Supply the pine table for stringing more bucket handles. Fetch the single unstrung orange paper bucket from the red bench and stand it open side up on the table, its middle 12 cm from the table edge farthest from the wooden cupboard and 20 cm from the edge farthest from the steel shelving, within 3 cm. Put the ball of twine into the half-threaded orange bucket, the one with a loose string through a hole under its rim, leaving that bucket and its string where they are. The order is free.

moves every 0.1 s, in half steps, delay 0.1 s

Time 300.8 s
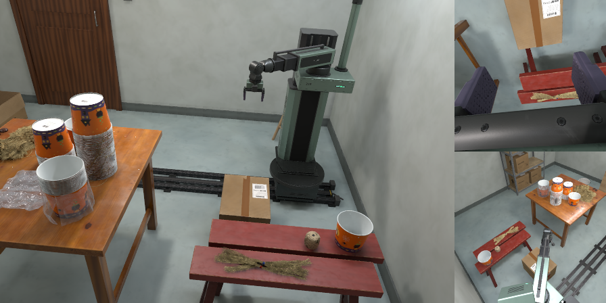C533 R550707709500600500600500492094e572659723

hold
R507500488497506501500
R519500471494514504500
R535500450489522504500
R548498431484530506500
R559498415481536505500
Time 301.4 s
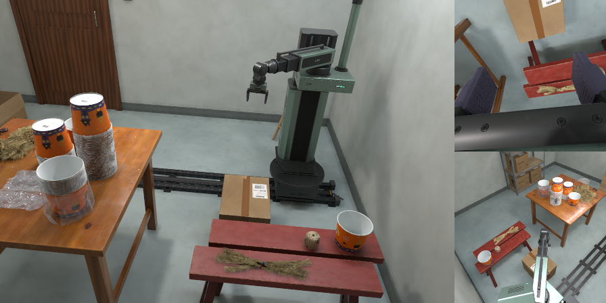C533 R556707701497600494598502479094e576659720

R569496403477540503500
R572494401476542500500
R577492400474542495500
R578490401471540492500
R580488402473538488500
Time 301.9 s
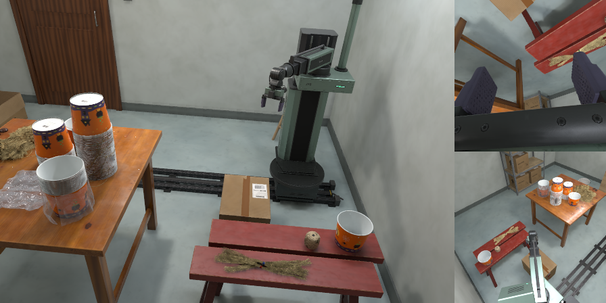C533 R574706677491597478584496446094e595659707

R584486404474536484500
R584486404473536482500
R585484406472536479500
R586484409473534477500
R590482411475532473500
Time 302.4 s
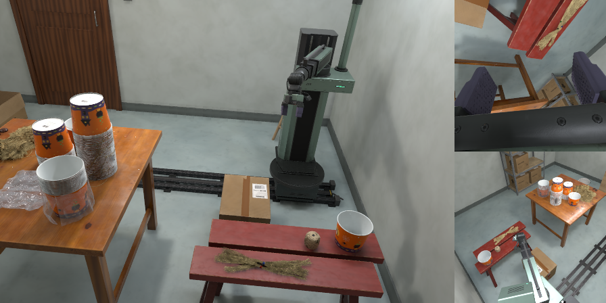C533 R599702648493589456554466423094e612659693

R591482413476532470500
R591480413478532466500
R592480414479532464500
R594478415479532463500
R593478417480530461500
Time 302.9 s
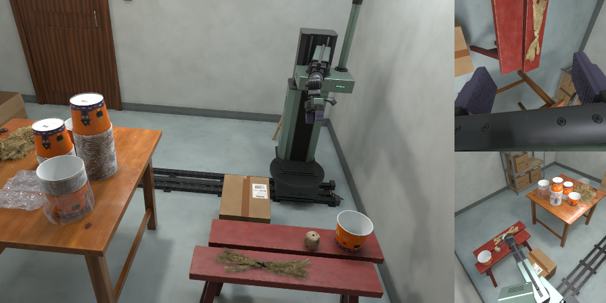C533 R624697624502579439514440421094e629659679

R595476417484530458500
R597476418483530453500
R596474420484530452500
R597474423487528451500
R597472423489528449500
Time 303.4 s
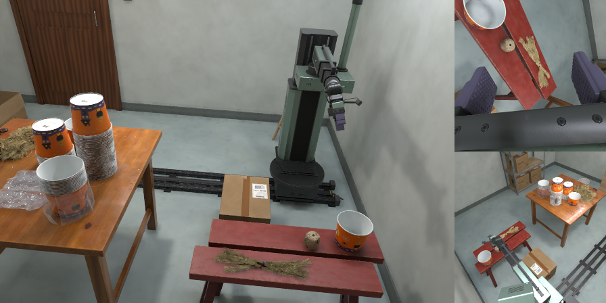C533 R651691602513566426464434434094e646659664

R598470421491528446500
R597470423492526444500
R597470423493526442500
R592470429495524443500
R585472435495520447500
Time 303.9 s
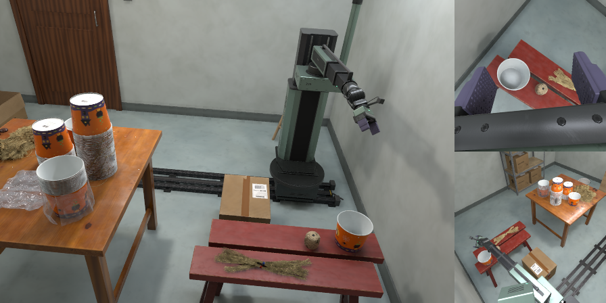C533 R678684581523552418420462454094e664659648

R569476447496516455500
R550482461497512466500
R532488477498508479500
hold
R503498499499500497500
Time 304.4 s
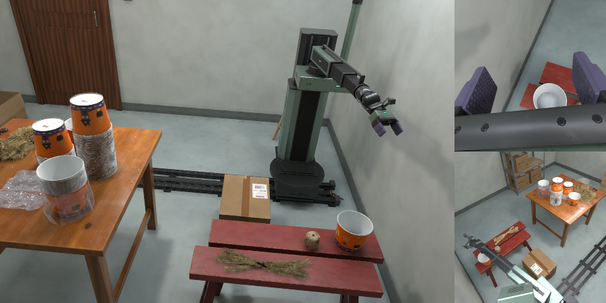C533 R693679570528542414407489465094e676659637

hold
hold
R498502499
R498508499
R500516500e501514498
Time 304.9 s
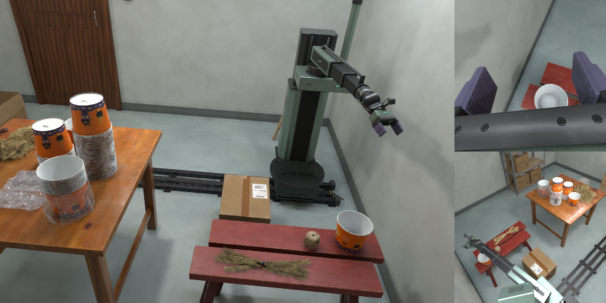C533 R692679570528542414407490465094e676659637

R500522500e501522498
R500528500e501528498
R501536498e501536498
R501542498e501540498
R500548500e501542498
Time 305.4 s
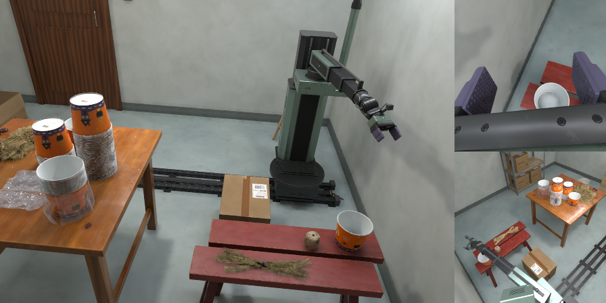C533 R693687570528542414407490465094e676666637

R499554502e501542498
R500554500e501542498
R500552500e501542498
R500552500e501542498
R500548500e500542500
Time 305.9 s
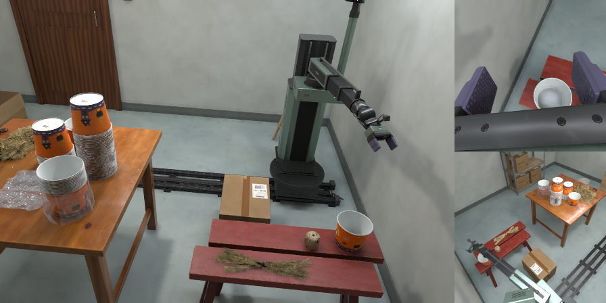C533 R692701570528544414407490465094e676678637

R500550500e500542500
R500550500e500542500
R500550500e501542498
R500550500e500542500
R500550500e500542500
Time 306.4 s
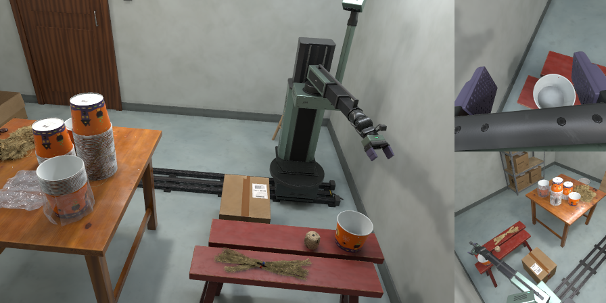C533 R692713570528544414407490465094e676691637

R500552500e501542498
R500552500e500542500
R500548500e500542500
R500548500e500542500
R500550500e500542500
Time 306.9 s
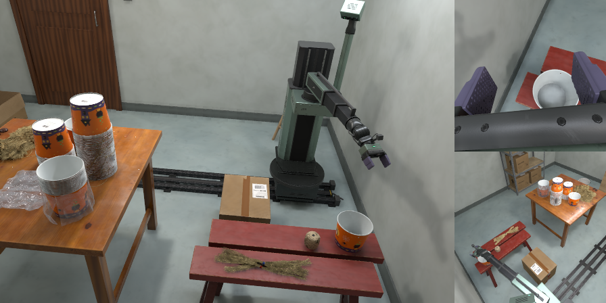C533 R692726570528544414407490465094e676703636

R500550500e500542500
R500550500e500542500
R500550500e500542500
R500552500e501542498
R500550500e500542500
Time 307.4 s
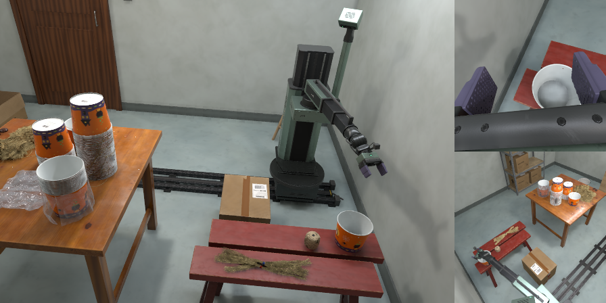C533 R692738570528544414407490465094e676716636

R500550500e500542500
R500548500e500542500
R500550500e500542500
R500550500e500542500
R500548500e500542500
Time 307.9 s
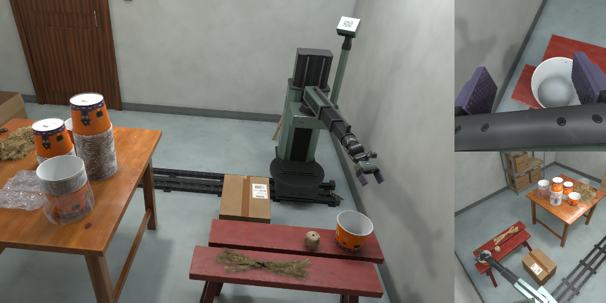C533 R692749570528544414407490465094e676728636

R500548500e500542500
R500550500e500542500
R500546500e500542500
R500540500e499542502
R500532500e499536502
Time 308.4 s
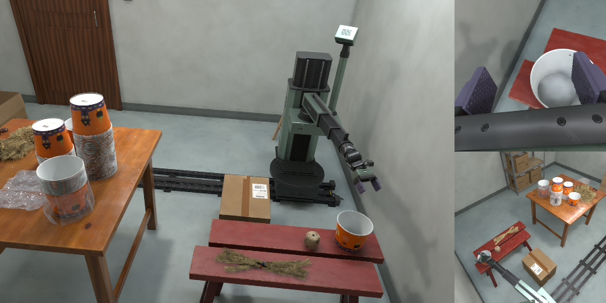C533 R692763570528543414407490465094e676741637

R500524500e500524500
R500514500e500514500
R500508500
hold
hold
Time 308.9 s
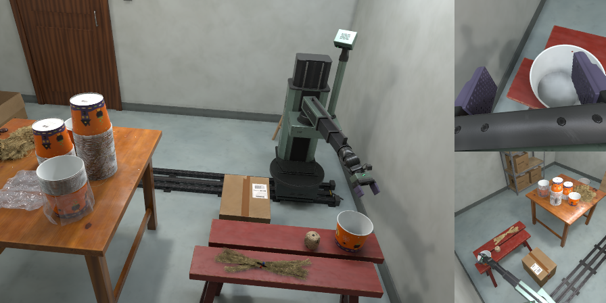C533 R692768570528542414407490465094e676747637

hold
R500504500
R500516500e500514500
R500532500e500530500
R500546500e501540498
R500556500e501544498
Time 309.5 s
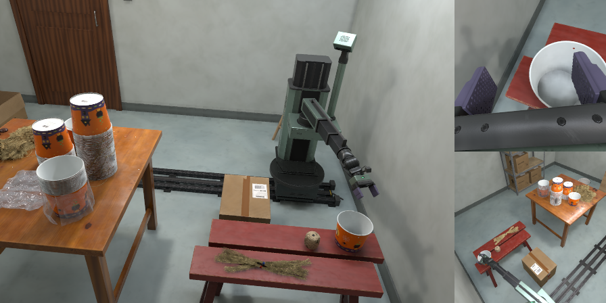C533 R692771570528542414407490465094e676751637

R500556500e502544496
R500550500e501542498
R502550501e500542500
R500550500e500542500
R500548500e500542500
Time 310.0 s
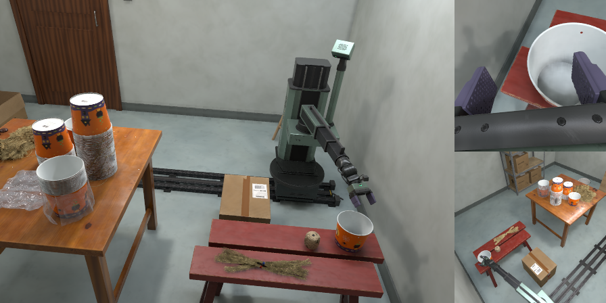C533 R693785570528544414407490465094e676763637

R500538500e499542502
R500524500e499528502
hold
R500498500
hold
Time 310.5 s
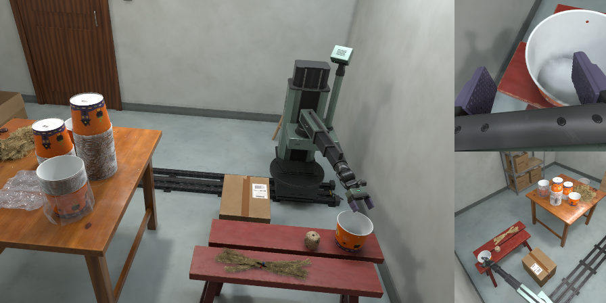C533 R692793570528542414407490465094e676772637

hold
R506504485504498502466
R513510471507498503500
R520518461511498505500
R520524459515498506500
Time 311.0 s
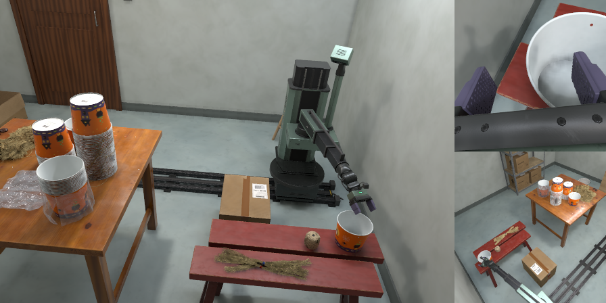C533 R695794566528545415407489463094e677772633

R516530463520500509500
R512534473523500508500
R505530483519500506500
R501522492513502506500
R499512497507502503500
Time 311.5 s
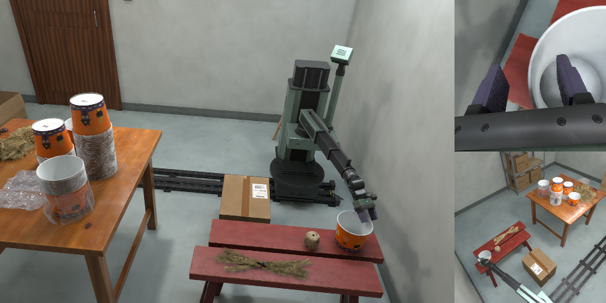C533 R698802558525561425408490461060e682772620

hold
R500500500502500501500
hold
hold
R500500500500500500460
R500500500500500500460
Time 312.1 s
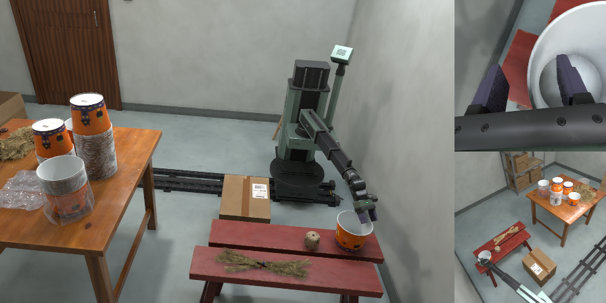C533 R698803558524563426408490462060e683772618

R500500500500500500460
R500500500500500500460
R500500500500500500460
R500500500500500500471
hold
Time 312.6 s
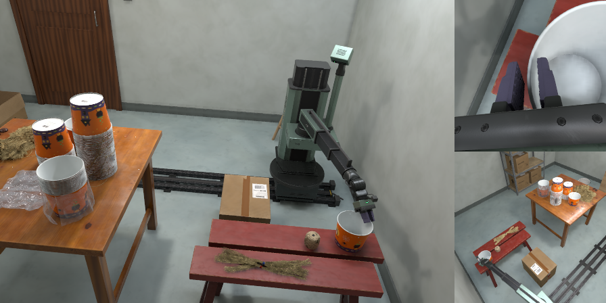C533 R698803558524563426408490462020e683772618

hold
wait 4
R500498500
R500492500e502494501
R500484500e502486501
R500476500e502478501
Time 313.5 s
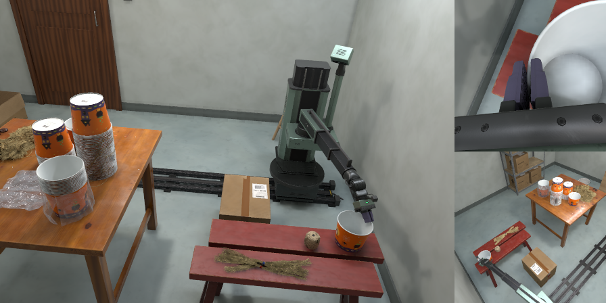C533 R698802557524563426408490462007e683771618

R500470500e500472500
R500462500e500464500
R500456500e499460502
R500450500e501456503
R500446500e499458506
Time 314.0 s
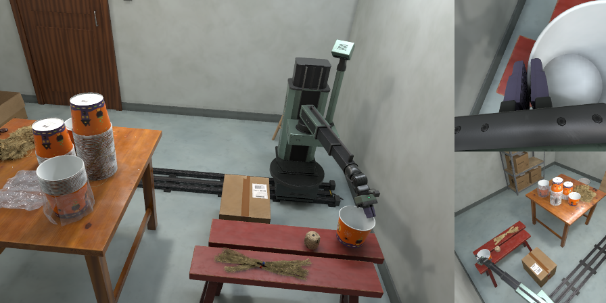C533 R698793557524563426408490462007e683762618

R500444500e500458504
R500446500e500458504
R500450500504500502500e499458502
R500448500e499458502
R500448500e499458502
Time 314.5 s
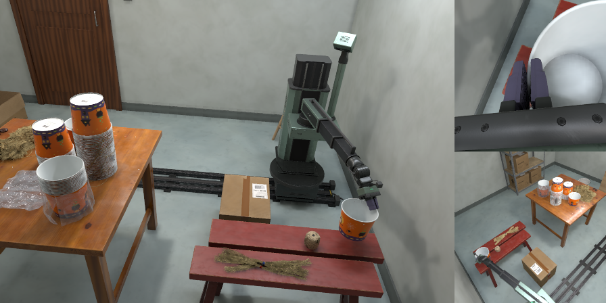C533 R698780557524562425408489462007e683750619

R500450500e500458500
R500450500e500458500
R500450500e499458502
R500448500e499458502
R500448500e499458502
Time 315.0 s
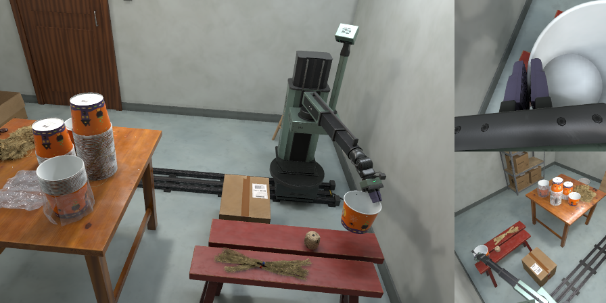C533 R698768557524562425408489462007e683737619

R500448500e499458502
R500448500e499458502
R500448500e499458502
R500448500e500458500
R500450500e500458500
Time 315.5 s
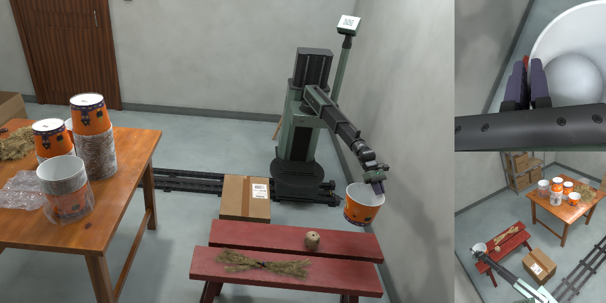C533 R698756557524561425408489462007e683725619

R500450500e500458500
R500452500e500458500
R500450500e500458500
R500448500e499458502
R500450500e499458502
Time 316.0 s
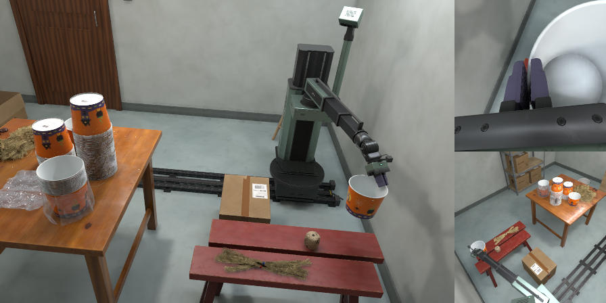C533 R698744557524562425408489462007e683712619

R500450500e499458502
R500450500e499458502
R500450500e499458502
R500452500e500458500
R500454500e500458500
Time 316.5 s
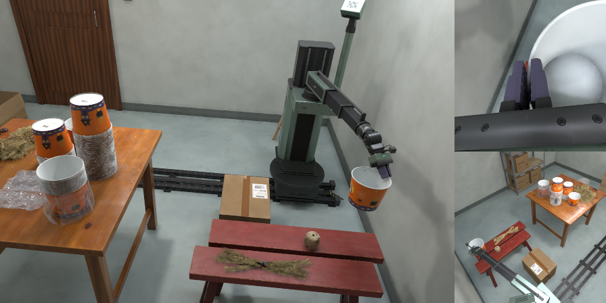C533 R698730557524562425408489462007e683700619

R500462500e502458496
R500470500e501468498
R500480500e500480500
R500490500e500490500
hold
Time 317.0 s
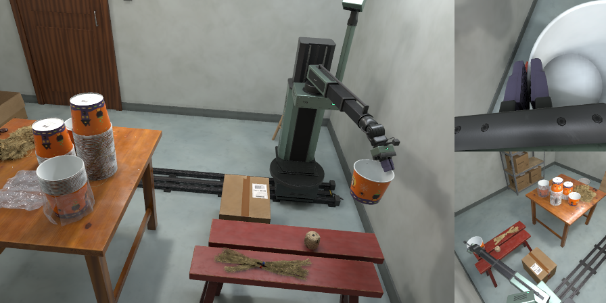C533 R698721558524563426408489462007e683690618

hold
hold
B500496500
B500486500
B500474500
B499462500
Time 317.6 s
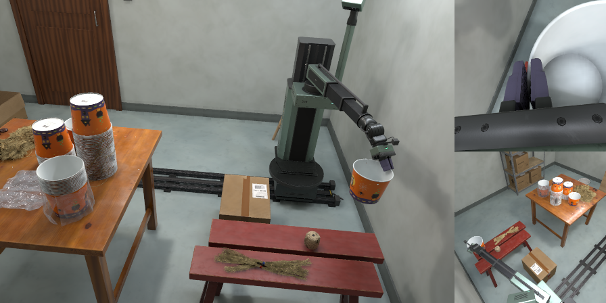C533 R696720558523563426408489462007e681689618

B499453500
B500445500
B500440499
B499438499
B499438500
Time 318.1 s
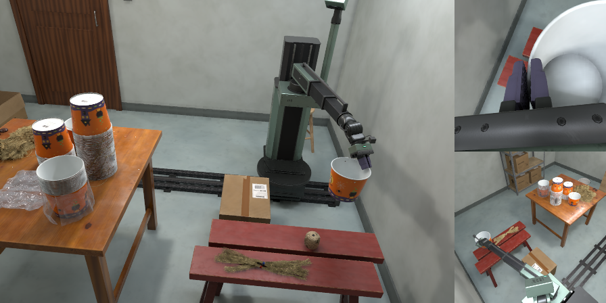C533 R668720560523563426408489462007e653689621

B500440500
B500445500
B499453500
B499462500
B500473500
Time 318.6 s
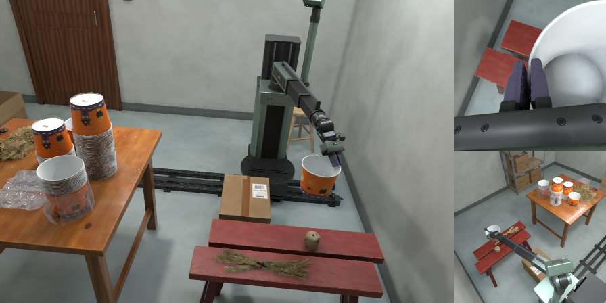C533 R636720563524563426408490462007e622689624

B500485500
hold
hold
hold
hold
